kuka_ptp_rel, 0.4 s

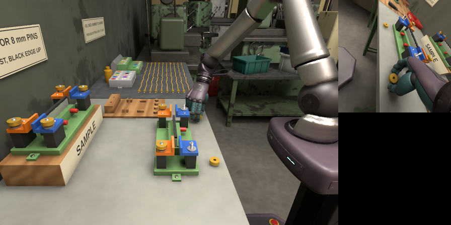R joints 64 33 12 105 32 61 -132, 357 -237 16, 0 0 -100, 51 86 0, 36, tips 14 22 125, 24 72 125, 6 72 125, -10 40 66, -22 39 60. Torso joints 625. Base. Camera 502 531 408, -3 -90 -44, -100 2 1

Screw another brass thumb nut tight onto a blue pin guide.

GRIP(19.4)
SET_thumb({thumb_x -0.1, thumb_y 4.8, thumb_z 0.0})
SET_index({index_x 0.0, index_y -6.5, index_z 0.0})
SET_middle({middle_x 0.0, middle_y -6.4, middle_z 0.0})
